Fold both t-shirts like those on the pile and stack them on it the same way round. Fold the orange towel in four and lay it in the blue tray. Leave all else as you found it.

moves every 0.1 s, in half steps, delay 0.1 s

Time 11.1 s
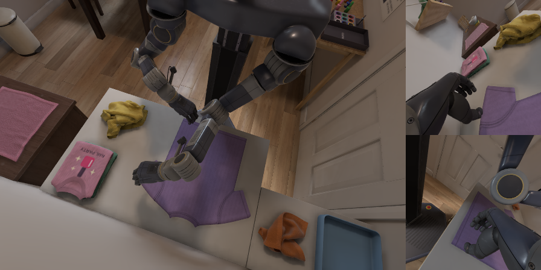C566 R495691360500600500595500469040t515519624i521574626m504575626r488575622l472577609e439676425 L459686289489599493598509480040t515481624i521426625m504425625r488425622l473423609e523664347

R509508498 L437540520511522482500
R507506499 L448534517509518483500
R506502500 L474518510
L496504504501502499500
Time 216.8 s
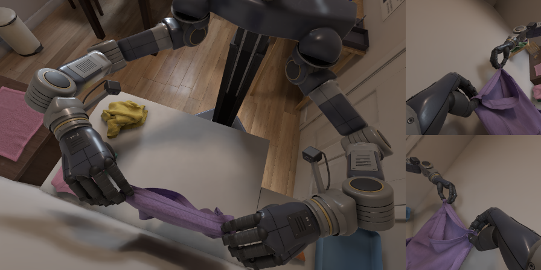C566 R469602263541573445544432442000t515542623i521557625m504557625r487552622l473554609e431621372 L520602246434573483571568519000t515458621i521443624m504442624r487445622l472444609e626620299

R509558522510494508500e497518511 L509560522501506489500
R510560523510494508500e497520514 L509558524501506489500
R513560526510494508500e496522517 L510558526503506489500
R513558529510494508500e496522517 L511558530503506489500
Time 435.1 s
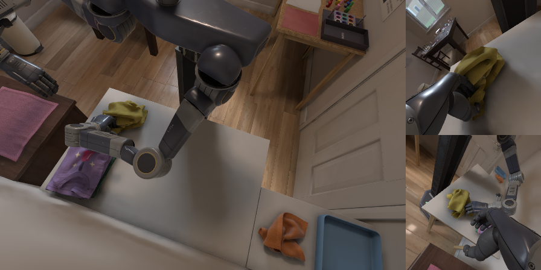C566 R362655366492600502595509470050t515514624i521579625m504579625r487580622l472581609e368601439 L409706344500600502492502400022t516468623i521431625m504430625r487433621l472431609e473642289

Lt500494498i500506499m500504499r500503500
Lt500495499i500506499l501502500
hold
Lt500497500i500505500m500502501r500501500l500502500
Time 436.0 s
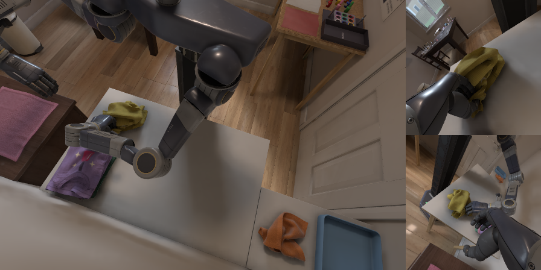C566 R362655366492600502595509470050t515514624i521579625m504579625r487580622l472581609e368601439 L409706344500600501492501400006t516459621i521438623m504437624r487439621l472437609e473642289

Lm500501500r500501500l500501500
Li500503500
Lt501498500
Li500504500m500501500
Lt501497500r500501500l500501500
Lm500502500
Lt501496499i500504499r500502500l500501500
Li500505499m500502500l500501500
Lm500502500l500501500
Lr500501500
Li500505499m500502500l501501500
Lt501496499r500501500
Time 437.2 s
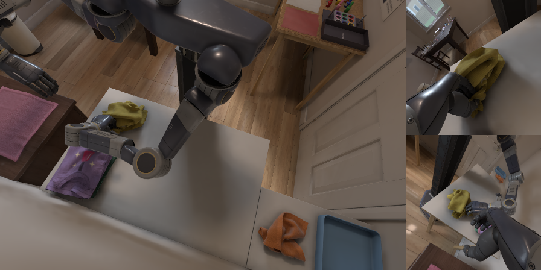C566 R362655366492600502595509470050t515514624i521579625m504579625r487580622l472581609e368601439 L409706344500600501492501400003t516458622i521440624m504440624r487442621l472441609e473642289

Ll500501500
Lt501495498r500501500
Li499505499m500502500l500501500
hold
R504500502500502500500 L504494496497498500500
R507498507501508499500 L508464500497494500500
R509496510500512497500 L511436506499490501500i500505499r500501500e511468476
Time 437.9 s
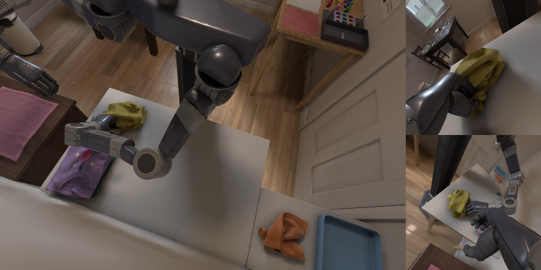C566 R362655366492600503594508468050t515514624i521579625m504579625r487580622l472581609e369601440 L410703344500600500494500400002t516458621i520441624m504441624r487443621l472441609e474641287

R511494512499512499500 L515422511499488501500i500505499e511460474
R511496515499510499500 L516422512501482501500t501495499l500501500e517464474
R511496515499510499500 L516424512504476502500m500502499e524470473
R511496512499512499500 L518426511506472500500t501494498i500505498r500501500e527470473
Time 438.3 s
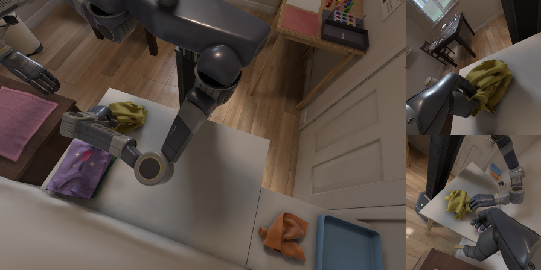C566 R364655369494600502591506460050t515514624i521579625m504579625r487580622l472581609e371601444 L413686346499600501508501400002t516458622i521441625m504441624r487444622l472442609e478633281

R509498510499512499500 L518426511506470500500t501493498i500506498m500503499l500501500
R508498512499512499500 L519426512504468502500r500501500
R509496513499512499500e515496519 L522428512504468502500
R512496513499512499500e513494515 L522430510506468500500r500501500
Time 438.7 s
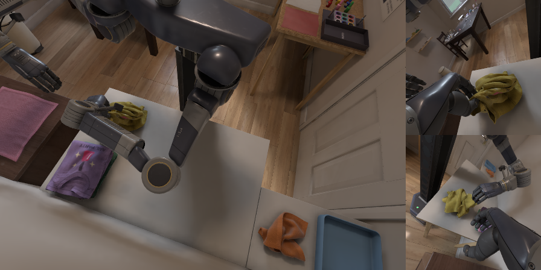C566 R365654371496600502587505451050t515514624i521579625m504579625r487580622l472581609e375601449 L416670349497600504531505405001t515457622i521441625m504442624r487445622l472443609e485626276

R511496512499510499500e515500519 L522432507506468500500
R511496512499510499500e515502519 L518432502506468503500
R509496513499512499500e515500516 L517432498506468503500l500501500
R509498513499512499500e515500516 L520434495507468505500
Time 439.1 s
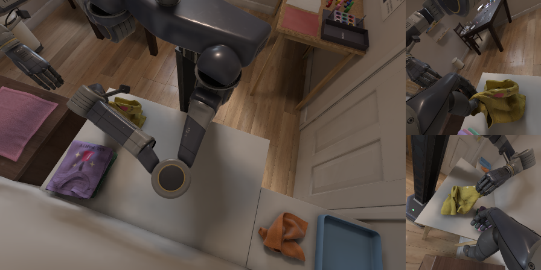C566 R367654374497600501583503444050t515514624i521579625m504579625r487580622l472581609e378601453 L420656349494600507553509416001t515457622i521441625m504442624r487445622l472443609e492617271

R511498512499512499500e515502516 L522436494508470509500
R509496510499512499500e516502518 L522436491509470510500
R511496512499510499500e515498513 L522436491509470510500
R509496513500510497500 L520438490508470509500
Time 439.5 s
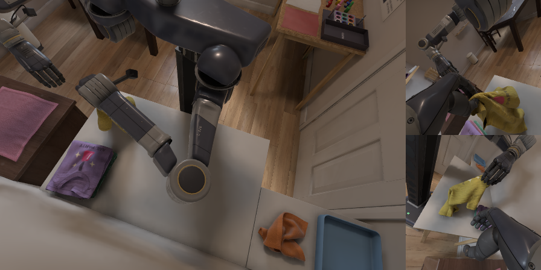C566 R369653377498600501578502437050t515514624i521579625m504579625r487580622l472581609e382601457 L424641348485598511570518431001t515457622i521441625m504442624r487445622l472444609e502609269

R509496513499512496500 L523440490508470509500e550458495
R508498509499510499500 L525442488508470512500e555458498
L526442487508472512500e557460503
L525442486508472509500e552466504
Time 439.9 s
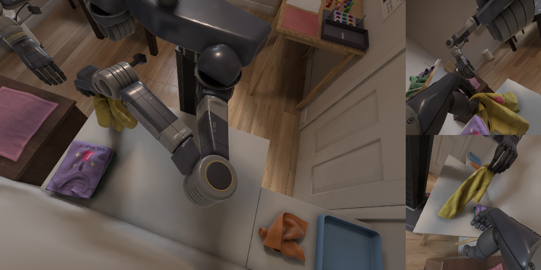C566 R370653379500600500573500432050t515514624i521579625m504579625r487580622l472581609e385601460 L428628345474596512581528449001t515457622i521441625m504442624r487445622l472444609e514599268

L525444486508470509500e537488502
L528444486509470510500e533502500
L529446484508470512500e527506500
L531448483504470513500e514510498
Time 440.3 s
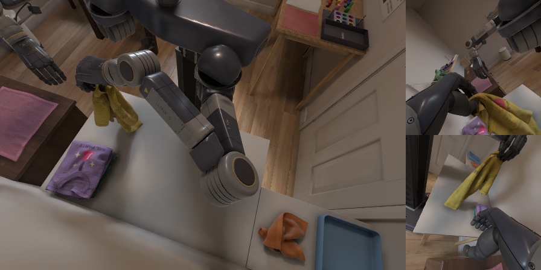C566 R370653378500600500574500432050t515514624i521579625m504579625r487580622l472581609e385601460 L433616342464593511588537471001t515457622i521441625m504442624r487445622l472444609e522598269

L531448480501472513500e503514497
L531448477501472513500e497512497
L531448472499472514500e504504499
L533450468499472514500e501502501
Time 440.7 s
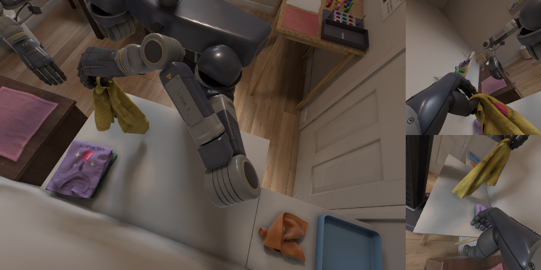C566 R370653378500600500574500432050t515514624i521579625m504579625r487580622l472581609e385601460 L439605336453588502588547490001t515457622i521441625m504441624r487445622l472444609e523600268

L534450466499470514500e492504497
L534452463499470514500e494498500
L534452461498472515500e494500500
L534454458498472515500e489502499
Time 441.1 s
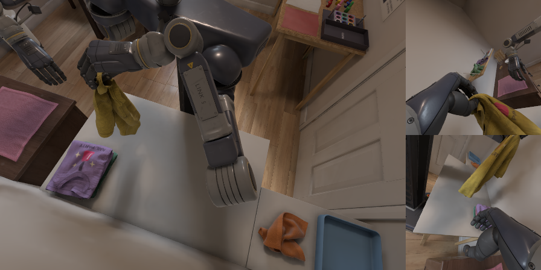C566 R370653378500600500574500432050t515514624i521579625m504579625r487580622l472581609e385601460 L446594327444582491582557509001t514457622i521441625m504441624r487445622l472444609e522600268

L535454455499472514500e493498501
L536456454499472514500e490498501
L538456452499470514500e489496499
L530466465498478510500e499492501
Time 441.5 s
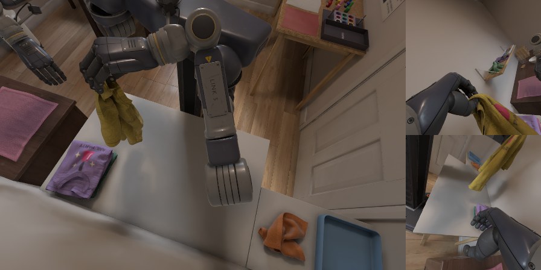C566 R370653378500600500574500432050t515514624i521579625m504579625r487580622l472581609e385601460 L453584316438575478571566526001t514457622i521441625m504441624r487445622l472444609e520600268

L515484484498490504500e503494503
hold
hold
hold
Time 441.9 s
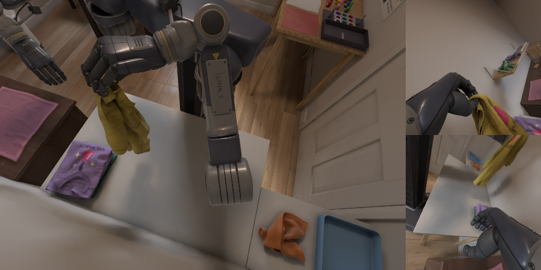C566 R370653378500600500574500432050t515514624i521579625m504579625r487580622l472581609e385601460 L454582314438574474568567528001t514457622i521441625m504442624r487445622l472444609e521600268

hold
hold
L504500502
hold
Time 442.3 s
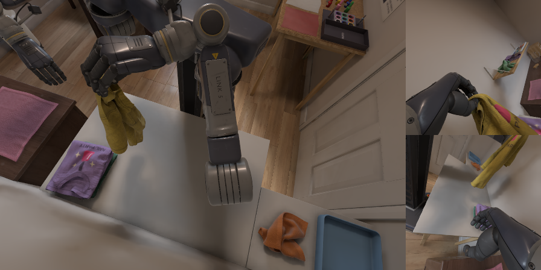C566 R370653378500600500574500432050t515514624i521579625m504579625r487580622l472581609e385601460 L454582314438574474569567528001t514457622i521441625m504442624r487445622l472444609e520600268

hold
hold
hold
hold
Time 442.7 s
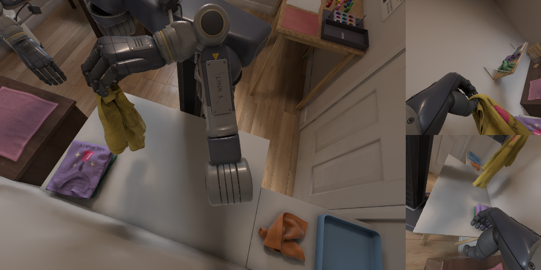C566 R370653378500600500574500432050t515514624i521579625m504579625r487580622l472581609e385601460 L454582314438574474569567528001t514457622i521441625m504442624r487445622l472444609e521600268

hold
hold
hold
hold
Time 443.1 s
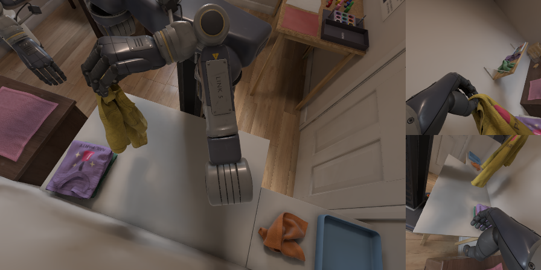C566 R370653378500600500574500432050t515514624i521579625m504579625r487580622l472581609e385601460 L454582314438574475569567528001t514457622i521441625m504442624r487445622l472444609e521600268

hold
hold
hold
hold
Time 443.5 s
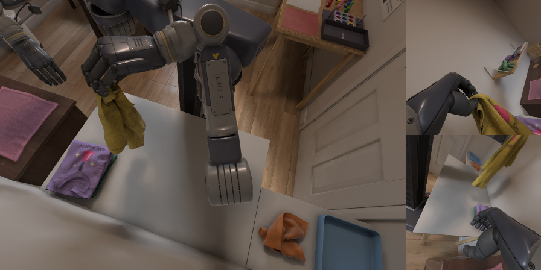C566 R370653378500600500574500432050t515514624i521579625m504579625r487580622l472581609e385601460 L454582314438574475569567528001t514457622i521441625m504442624r487445622l472444609e521600268

hold
hold
hold
hold
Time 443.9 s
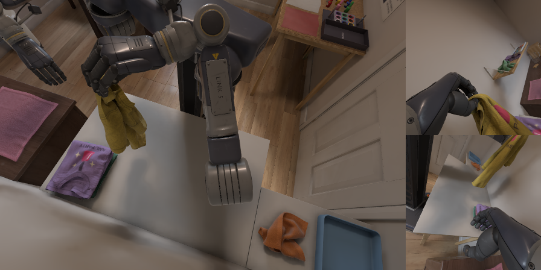C566 R370653378500600500574500432050t515514624i521579625m504579625r487580622l472581609e385601460 L454582314438574475569567528001t514457622i521441625m504442624r487445622l472444609e521600268

hold
hold
hold
hold
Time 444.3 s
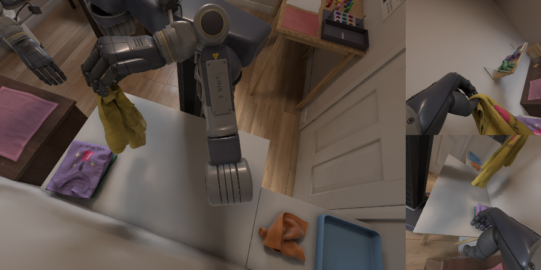C566 R370653378500600500574500432050t515514624i521579625m504579625r487580622l472581609e385601460 L454582314438574475569567528001t514457622i521441625m504442624r487445622l472444609e521600268

hold
hold
Le470506500
Le441512500
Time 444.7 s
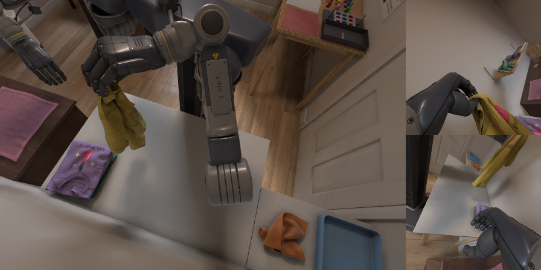C566 R370653378500600500574500432050t515514624i521579625m504579625r487580622l472581609e385601460 L455582314438574474569567528001t514457622i521441625m504442624r487445622l472444609e518600268

L501500501e436514501
Le449508506
hold
hold
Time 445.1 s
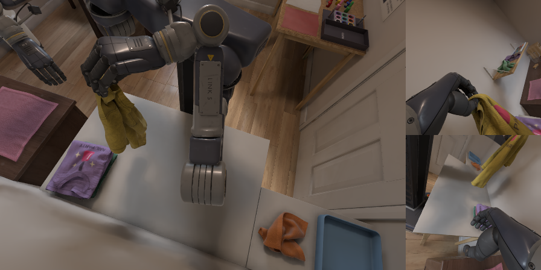C566 R369653378500600500574500432050t515514624i521579625m504579625r487580622l472581609e385601460 L454582314438574475569567528001t514457622i521441625m504442624r487445622l472444609e508602268

hold
B498502502
B492508506
B483517512
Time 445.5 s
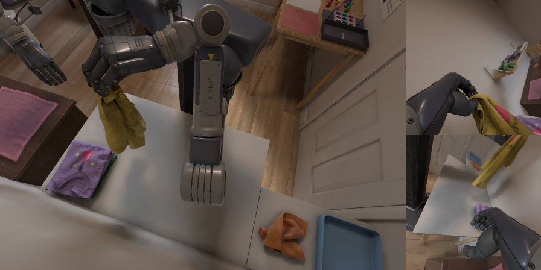C566 R371653378500600500574500433050t515514624i521579625m504579625r487580622l472581609e386601459 L456582314439575474569567529001t514457622i521441625m504442624r487445622l472444609e511602269

B474526519
B467533525
B461539529
R504498502 Li500507498 B457543532
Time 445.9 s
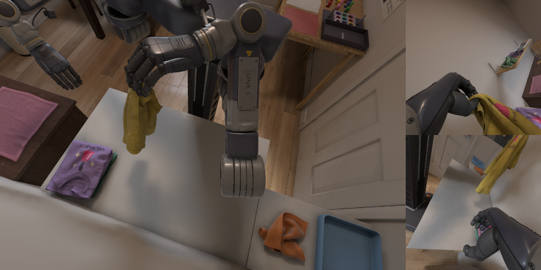C566 R392653373500600500579500438050t515514624i521579625m504579625r487580622l472581609e401600455 L482582315440574470566567533001t514457622i521441625m504442624r487445622l472444609e538602274

B455544533
Lm500503499 B455544533
Lt502493497r500501500 B457542532
B461539530
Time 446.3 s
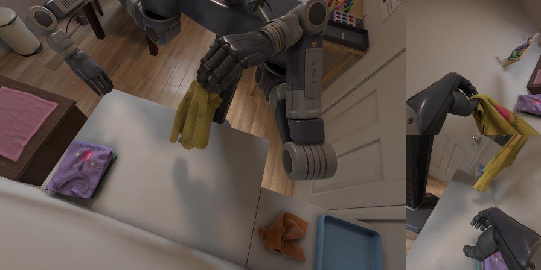C566 R421653368500600500584500447050t515514624i521579625m504579625r487580622l472581609e421601451 L516582320443574464562567540001t514458622i522442625m504442625r487446622l472444609e576602284

B466534526
Li499506498 B472528521
B480520515
B489511509
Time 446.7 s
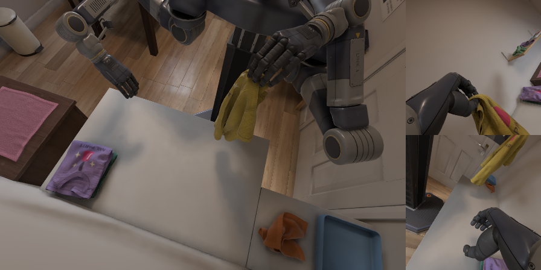C566 R441652367499600500588501452050t515514624i521579625m504579625r487580622l472581609e435601449 L539582325446574460559567544001t514458622i521442625m504442624r487446622l472444609e601602293

hold
hold
hold
hold
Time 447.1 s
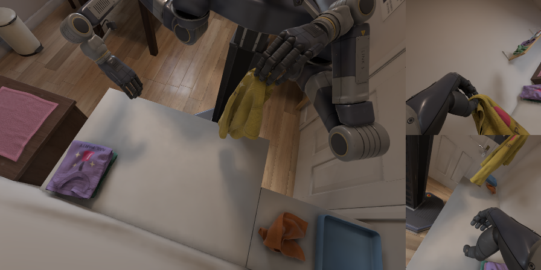C566 R441653366500600500588500453050t515514624i521579625m504579625r487580622l472581609e436601449 L538582325446574460560567544001t514458622i521442625m504442624r487446622l472444609e602602294

hold
hold
hold
hold
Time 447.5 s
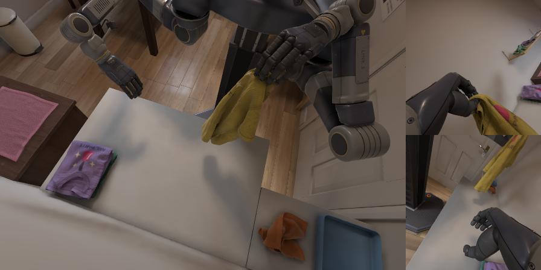C566 R442653366500600500588500453050t515514624i521579625m504579625r487580622l472581609e436601449 L540582325446574460559567544001t514458622i521442625m504442624r487446622l472444609e603602294

hold
hold
hold
hold
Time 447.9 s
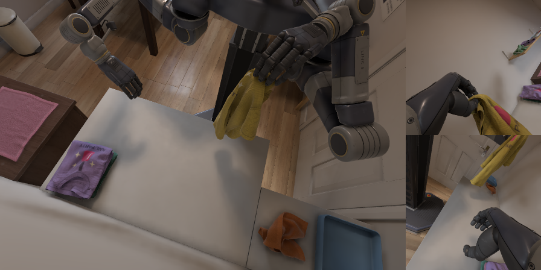C566 R441653366500600500588500453050t515514624i521579625m504579625r487580622l472581609e436601449 L539582325446574460560567544001t514458622i521442625m504442624r487446622l472444609e603602294

hold
hold
hold
hold
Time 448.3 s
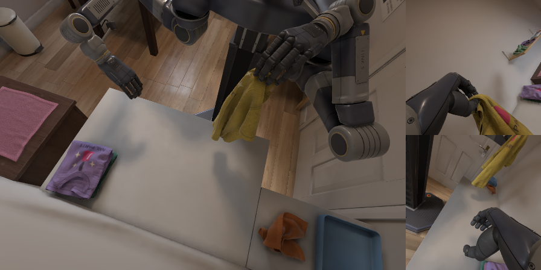C566 R441653366500600500588500453050t515514624i521579625m504579625r487580622l472581609e436601449 L539582325446574460560567544001t514458622i521442625m504442624r487446622l472444609e603602294

hold
hold
hold
hold
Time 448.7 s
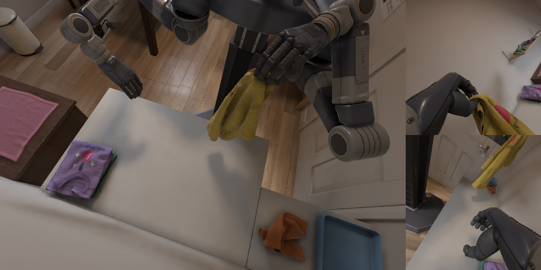C566 R441653366500600500588500453050t515514624i521579625m504579625r487580622l472581609e436601449 L539582325446574460560567544001t514458622i521442625m504442624r487446622l472444609e603602294

hold
hold
hold
hold
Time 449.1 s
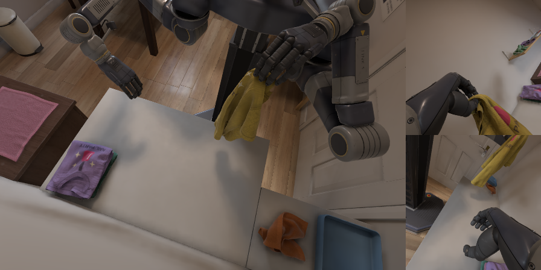C566 R441653366500600500588500453050t515514624i521579625m504579625r487580622l472581609e436601449 L539582325446574460560567544001t514458622i521442625m504442624r487446622l472444609e603602294

hold
hold
hold
hold
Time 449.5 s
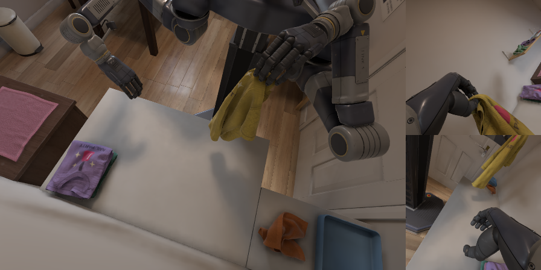C566 R441653366500600500588500453050t515514624i521579625m504579625r487580622l472581609e436601449 L539582325446574460560567544001t514458622i521442625m504442624r487446622l472444609e603602294

hold
hold
hold
hold
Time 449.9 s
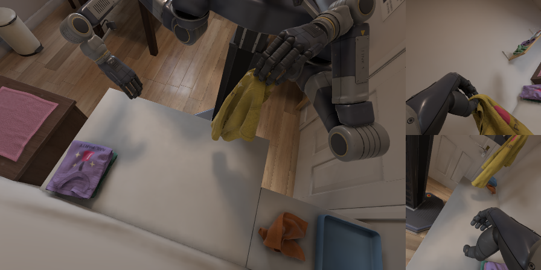C566 R441653366500600500588500453050t515514624i521579625m504579625r487580622l472581609e436601449 L539582325446574460560567544001t514458622i521442625m504442624r487446622l472444609e603602294

hold
hold
hold
hold
